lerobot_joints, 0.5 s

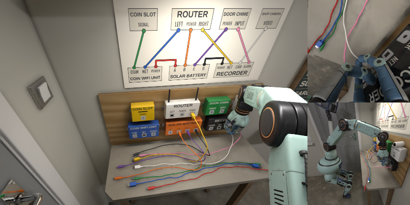R joints 28 39 65 5 64 -29, 541 -293 868, 3 -3 -100, 100 0 3, 12, tips 0 28 100, 6 3 145, -6 3 145. Torso joints 159. Base. Head -8 34. Camera 69 198 1428, 82 -11 -56, -13 -99 0
{"j1.pos": 27.9, "j2.pos": 38.8, "j3.pos": 65.0, "j4.pos": 4.8, "j5.pos": 63.8, "j6.pos": -29.4, "grip.pos": 8, "thumb_x.pos": 0.0, "thumb_y.pos": 28.2, "thumb_z.pos": 100.3, "index_x.pos": 6.0, "index_y.pos": 3.3, "index_z.pos": 144.7, "middle_x.pos": -6.1, "middle_y.pos": 3.3, "middle_z.pos": 144.6, "t1.pos": 159.4, "forward.pos": 0.0, "left.pos": 0.0, "turn_left.pos": 0.0, "pan.pos": -7.5, "tilt.pos": 34.1}

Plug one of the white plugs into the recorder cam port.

{"j1.pos": 27.7, "j2.pos": 39.4, "j3.pos": 63.9, "j4.pos": 4.7, "j5.pos": 64.3, "j6.pos": -29.2, "grip.pos": 15, "thumb_x.pos": 0.0, "thumb_y.pos": 28.1, "thumb_z.pos": 100.3, "index_x.pos": -13.2, "index_y.pos": 1.4, "index_z.pos": 133.0, "middle_x.pos": 13.0, "middle_y.pos": 2.0, "middle_z.pos": 132.9, "t1.pos": 159.4, "forward.pos": 0.0, "left.pos": 0.0, "turn_left.pos": 0.0, "pan.pos": -7.5, "tilt.pos": 34.2}
